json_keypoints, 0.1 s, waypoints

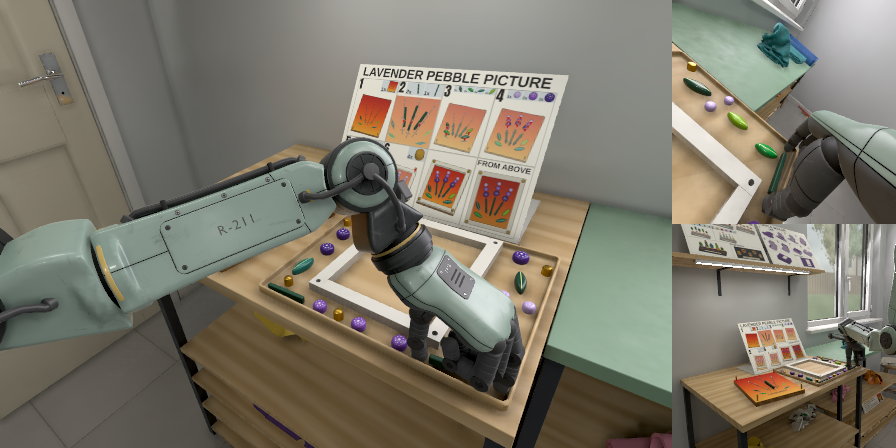R 381 -387 23, 0 0 -100, -11 -99 0, 52, tips 19 8 149, 19 105 150, 8 52 89, -14 49 79. Base. Camera 50 -395 416, 77 37 -52, 40 -91 -6
{"arm": {"points": [381.3, -386.5, 143.4, 385.0, -351.4, 23.2, 377.0, -422.5, 23.5], "thumb": [19.2, 7.8, 149.0], "index": [19.1, 104.6, 150.4], "middle": [8.3, 52.2, 89.3], "ring": [-13.7, 48.7, 79.5]}, "base": [0.0, 0.0, 0.000]}

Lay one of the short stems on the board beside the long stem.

{"arm": {"points": [380.7, -386.1, 141.9, 385.4, -351.2, 21.7, 376.5, -422.2, 22.1], "thumb": [19.2, 8.4, 149.0], "index": [19.1, 104.5, 149.5], "middle": [8.3, 52.2, 88.8], "ring": [-13.7, 49.0, 77.9]}, "base": [0.3, 0.0, 0.001]}
